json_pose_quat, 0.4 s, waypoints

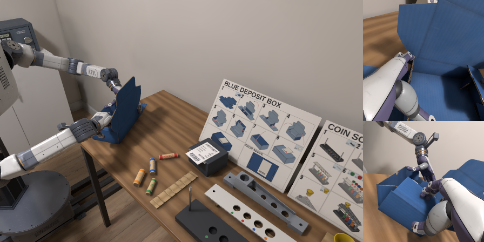R 588 -78 858, 6 44 -90, 12 89 44, 57, tips 15 11 125, 24 83 126, 6 84 126, -10 40 66, -21 39 59. L 620 101 830, -9 -79 -61, -99 -1 15, 96, tips 15 36 106, 21 -130 107, 4 -131 108, -13 -131 105, -31 -125 83. Base. Camera 962 -979 1553, -3 81 -58, 100 4 0
{"right": {"position": [0.588, -0.078, 0.858], "rotation": [0.016, 0.064, 0.972, 0.226], "gripper": 0.057, "thumb": [0.015, 0.011, 0.125], "index": [0.024, 0.083, 0.126], "middle": [0.006, 0.084, 0.126], "ring": [-0.010, 0.040, 0.066], "little": [-0.021, 0.039, 0.059]}, "left": {"position": [0.620, 0.101, 0.830], "rotation": [0.356, 0.660, -0.607, 0.263], "gripper": 0.096, "thumb": [0.015, 0.036, 0.106], "index": [0.021, -0.130, 0.107], "middle": [0.004, -0.131, 0.108], "ring": [-0.013, -0.131, 0.105], "little": [-0.031, -0.125, 0.083]}, "base": [0.000, 0.000, 0.000]}

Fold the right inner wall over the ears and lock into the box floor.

{"right": {"position": [0.575, -0.061, 0.845], "rotation": [0.011, 0.102, 0.986, 0.132], "gripper": 0.043, "thumb": [0.015, 0.023, 0.124], "index": [0.023, 0.077, 0.126], "middle": [0.006, 0.077, 0.124], "ring": [-0.010, 0.040, 0.063], "little": [-0.020, 0.039, 0.056]}, "left": {"position": [0.619, 0.099, 0.830], "rotation": [0.357, 0.657, -0.611, 0.262], "index": [0.023, -0.127, 0.109], "ring": [-0.013, -0.130, 0.105]}}
